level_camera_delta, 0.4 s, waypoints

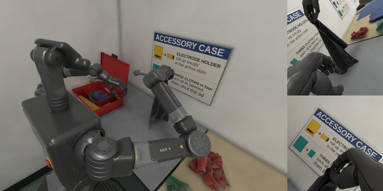R 137 354 722, 29 78 55, 36 -62 69, 1, tips 16 43 122, 22 58 125, 4 59 125, -13 54 122, -27 56 109. L -129 515 772, 30 95 -7, -94 31 14, 38, tips 15 -20 124, 21 -74 125, 4 -74 125, -12 -74 122, -28 -76 109. Base. Camera 1559, 3 55 83, 100 -5 0

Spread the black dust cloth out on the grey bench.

R503459492511500495499t501511495i499491496m500496498r500500500l500500500 L503514518501474503508t500504500i500496500m500497500r500497500l500497500 B500500500
